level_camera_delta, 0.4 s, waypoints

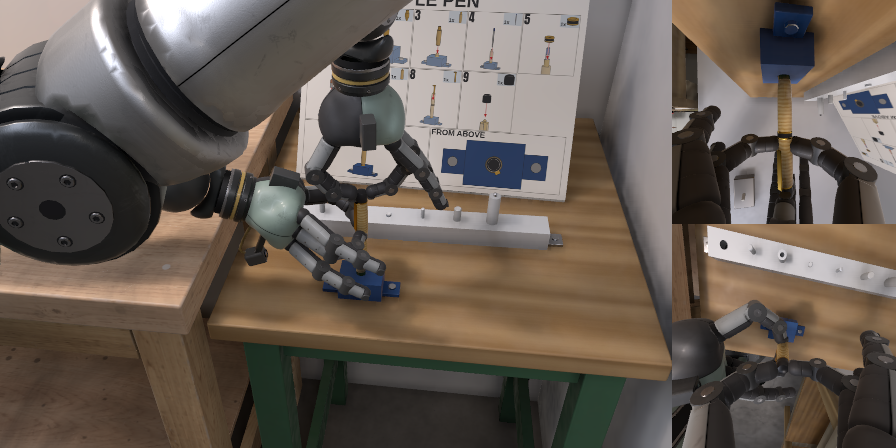R 14 440 620, 0 100 1, 99 0 11, 8, tips 0 -15 129, 23 88 140, 0 11 130, -23 88 140. L 17 489 618, 93 37 0, 3 -9 100, 9, tips 0 15 129, 23 -77 145, 0 -12 130, -23 -77 145. Base. Camera 1405, -2 61 79, 100 4 0

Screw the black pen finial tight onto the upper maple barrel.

R499500499500585501492t500506497i500494503m500491495r500492504 L499500501501500500491t500485491i500499500m500529472r500499500 B500500500
